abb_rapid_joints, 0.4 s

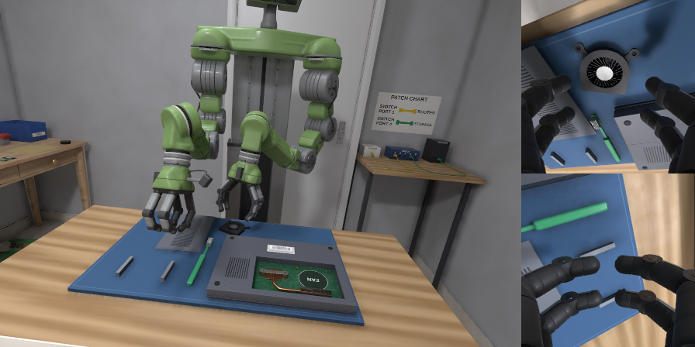R joints 2 -19 75 62 39 -119 59, 565 -221 104, 37 -3 -93, 87 -35 36, 12, tips 19 -14 130, 18 14 130, -18 14 130, -18 -14 130. L joints -43 -21 59 86 55 -142 -19, 378 -75 73, 17 -15 -97, 45 89 -6, 71, tips 18 44 147, 18 -43 147, -18 -43 146, -18 43 147. Torso joints 682. Base. Camera 1090 -68 426, -95 7 -31, 5 100 7
T_ROB_R: MoveAbsJ [2.1,-18.9,75.0,62.2,39.0,-118.9,58.6], vmax, fine, tool0;
T_ROB_R: g_MoveTo 12.2;
T_ROB_R: Set_thumb [18.5,-14.3,130.3];
T_ROB_R: Set_index [18.4,13.9,130.4];
T_ROB_R: Set_middle [-18.4,13.8,130.2];
T_ROB_R: Set_ring [-18.4,-14.2,130.3];
T_ROB_L: MoveAbsJ [-42.6,-21.3,58.7,86.2,55.3,-142.2,-18.6], vmax, fine, tool0;
T_ROB_L: g_MoveTo 71.2;
T_ROB_L: Set_thumb [18.5,43.8,146.9];
T_ROB_L: Set_index [18.4,-43.4,146.5];
T_ROB_L: Set_middle [-18.4,-43.4,146.5];
T_ROB_L: Set_ring [-18.4,43.4,146.8];
Set_torso [682.0];
Set_base [0.0,0.0,0.0];

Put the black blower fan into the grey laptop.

T_ROB_R: MoveAbsJ [7.5,-22.0,74.8,66.8,38.4,-115.3,53.9], vmax, fine, tool0;
T_ROB_R: g_MoveTo 12.5;
T_ROB_R: Set_thumb [18.5,-13.8,130.2];
T_ROB_R: Set_index [18.4,14.1,130.5];
T_ROB_R: Set_middle [-18.4,13.9,130.1];
T_ROB_R: Set_ring [-18.4,-13.5,130.4];
T_ROB_L: MoveAbsJ [-43.6,-20.5,57.8,86.1,55.0,-141.6,-21.0], vmax, fine, tool0;
T_ROB_L: g_MoveTo 71.6;
T_ROB_L: Set_thumb [18.5,44.0,146.9];
T_ROB_L: Set_index [18.4,-43.7,146.5];
T_ROB_L: Set_middle [-18.4,-43.7,146.5];
T_ROB_L: Set_ring [-18.4,43.7,146.8];
